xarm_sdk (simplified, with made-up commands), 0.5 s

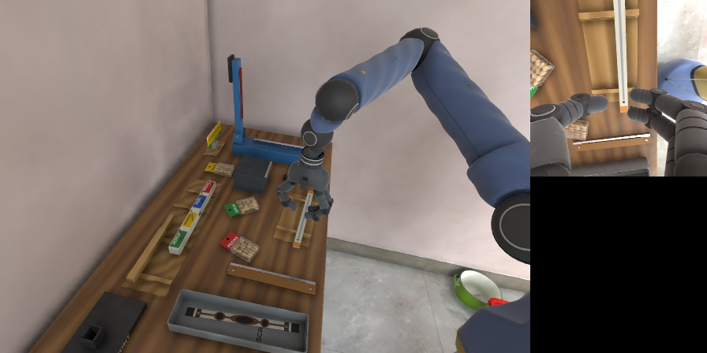R 432 -545 94, 0 1 -100, -82 57 1, 28, tips 0 -26 159, 15 24 160, -15 24 160. Base. Camera 683 -2 679, -19 -76 -62, -98 18 7
arm.set_servo_cartesian([431.6, -545.4, 94.4, 179.5, 0.3, -124.6])
arm.set_gripper_position(157)
arm.move_thumb(0.0, -26.2, 158.5)
arm.move_index(15.2, 24.5, 160.2)
arm.move_middle(-15.2, 24.3, 160.3)
base.move(0.0, 0.0, 0.0)

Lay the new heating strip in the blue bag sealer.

arm.set_servo_cartesian([394.1, -594.8, 84.2, 180.8, 0.2, -117.1])
arm.move_thumb(0.0, -26.3, 158.5)
arm.move_index(15.2, 24.6, 160.2)
arm.move_middle(-15.2, 24.3, 160.2)
base.move(0.0, -0.1, 0.0)
